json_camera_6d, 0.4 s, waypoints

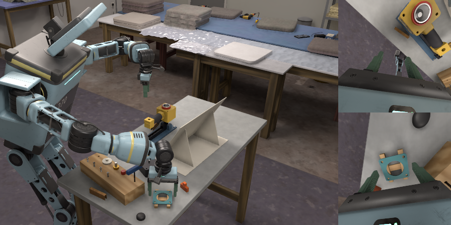R -27 333 1462, -3 88 48, -100 -3 0, 92. L -124 -111 1935, -2 88 48, -9 48 -87, 60. Base. Camera 1042, 2 -88 -48
{"right": {"position": [-0.027, 0.333, 1.462], "rotation": [-0.019, 0.482, -0.876, -0.999, -0.032, 0.003], "gripper": 0.092}, "left": {"position": [-0.124, -0.111, 1.935], "rotation": [0.996, 0.057, -0.071, -0.089, 0.479, -0.873], "gripper": 0.060}, "base": [0.000, 0.000, 0.000]}

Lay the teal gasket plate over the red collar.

{"right": {"position": [-0.028, 0.350, 1.480], "rotation": [-0.010, 0.482, -0.876, -1.000, -0.028, -0.004], "gripper": 0.092}, "left": {"position": [-0.124, -0.110, 1.935], "rotation": [0.996, 0.057, -0.071, -0.089, 0.479, -0.873], "gripper": 0.060}, "base": [0.000, 0.000, 0.000]}
